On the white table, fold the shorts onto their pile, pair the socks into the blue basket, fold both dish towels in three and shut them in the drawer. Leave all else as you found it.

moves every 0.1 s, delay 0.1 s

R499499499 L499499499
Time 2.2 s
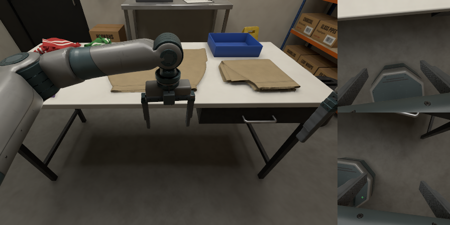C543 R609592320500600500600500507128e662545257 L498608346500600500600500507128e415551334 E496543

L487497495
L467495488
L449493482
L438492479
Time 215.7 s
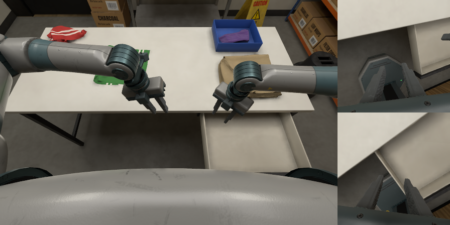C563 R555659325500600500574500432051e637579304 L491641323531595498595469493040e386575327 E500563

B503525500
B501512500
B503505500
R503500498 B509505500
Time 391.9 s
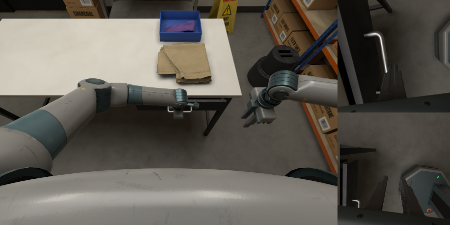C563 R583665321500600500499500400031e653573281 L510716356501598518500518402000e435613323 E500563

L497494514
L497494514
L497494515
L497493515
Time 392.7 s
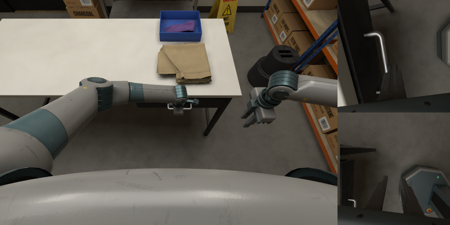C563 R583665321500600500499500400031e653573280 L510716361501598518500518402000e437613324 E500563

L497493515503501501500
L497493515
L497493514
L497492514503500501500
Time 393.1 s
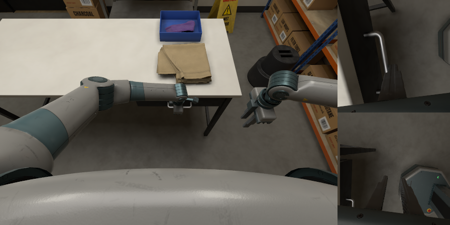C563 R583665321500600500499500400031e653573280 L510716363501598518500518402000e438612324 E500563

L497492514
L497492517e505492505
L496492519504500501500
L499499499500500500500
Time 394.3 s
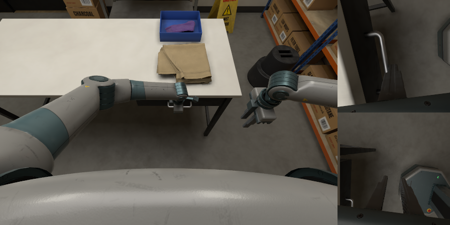C563 R583665321500600500499500400031e653573280 L510716364500598517500517402000e438612325 E500563

L482483458501501500505
L475475457499500500500
L468470459497500500516
L463466462495500501500
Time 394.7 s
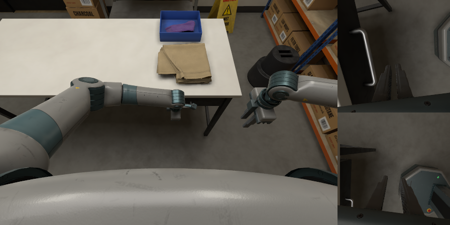C563 R583665321500600500499500400031e653573280 L506712351501598519499519402012e428612324 E500563

L460463465494500501509
L459461466493500500500
L458461467493500500507
L456461470493500500500
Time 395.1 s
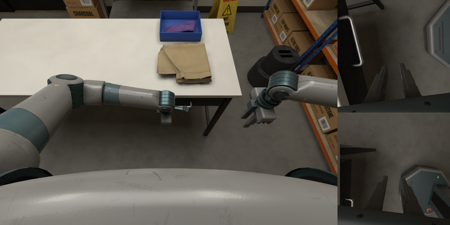C563 R583665321500600500499500400031e653573280 L496702341500599515499515401029e413608324 E500563

L454463472494500501506e454475497
L451464477495500501500
L449466480496500500505
L446467483496500500500
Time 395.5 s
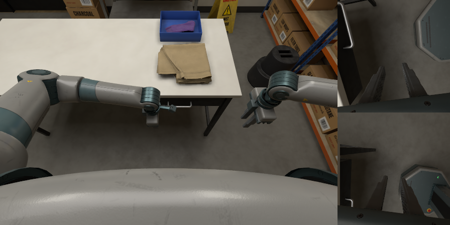C563 R583665321500600500499500400031e653573280 L480689331500600508499508400042e397601322 E500563

L445468486497500500505
L444468487
L444469488498500501506
L444469487498500501500
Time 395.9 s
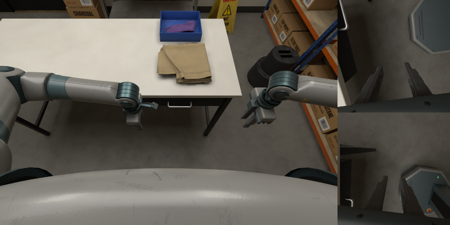C563 R583665321500600500499500400031e653573280 L462678326501600505499505400052e379592317 E500563

L446470488497500500500
L454474489e460468475
L465480491e470474480
L479487494e484485488
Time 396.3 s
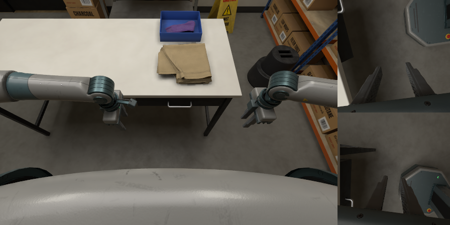C563 R583665321500600500499500400031e653573280 L447670323500600503499503400058e363582307 E500563

L490493497499500501503
hold
hold
hold
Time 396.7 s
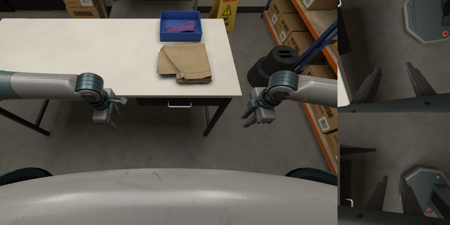C563 R583665322500600500499500400031e653573280 L440665322500600501499501400061e359577305 E500563

hold
hold
hold
hold
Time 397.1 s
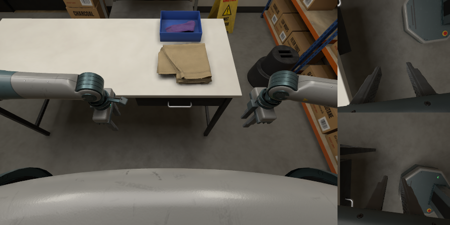C563 R583665322500600500499500400031e653573280 L440665322500600501499501400061e359578305 E500563

hold
L500500499
hold
hold
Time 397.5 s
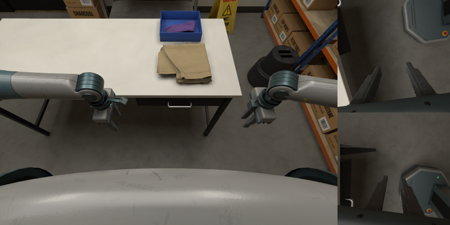C563 R583665321500600500499500400031e653573280 L440665322500600501499501400061e359578305 E500563

done
